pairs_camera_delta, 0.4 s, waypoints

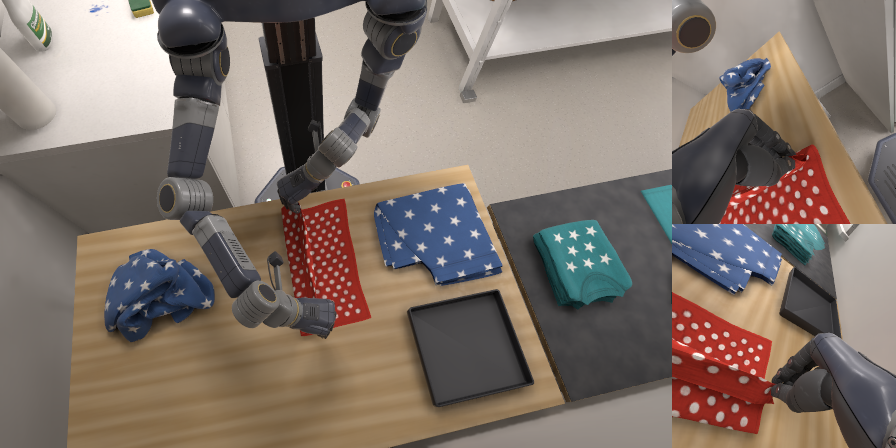R -41 219 936, -2 40 92, 100 -1 2, 0, tips 17 41 125, 21 52 126, 6 47 125, -13 47 122, -28 49 110. L -111 -69 1061, -1 40 92, 95 -28 14, 0, tips 17 -45 124, 22 -55 127, 4 -49 126, -12 -47 122, -28 -50 110. Base. Camera 1852, 1 -40 -92

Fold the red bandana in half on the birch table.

R: position x=+39 y=-2 z=+19 rotation rx=+0.0 ry=+0.1 rz=+0.0 thumb thumb_x=+5 thumb_y=+41 thumb_z=-25 index index_x=-3 index_y=-26 index_z=-13 middle middle_x=+0 middle_y=-9 middle_z=-5 ring ring_x=+0 ring_y=+0 ring_z=+0 little little_x=+0 little_y=+0 little_z=+0 | L: position x=+40 y=-2 z=+19 rotation rx=+0.1 ry=+0.1 rz=+0.0 thumb thumb_x=+4 thumb_y=-39 thumb_z=-24 index index_x=-3 index_y=+27 index_z=-13 middle middle_x=+1 middle_y=+14 middle_z=-8 ring ring_x=+0 ring_y=+0 ring_z=+0 little little_x=+0 little_y=+0 little_z=+0 | base forward=+0 left=+0 turn_left=+0.0
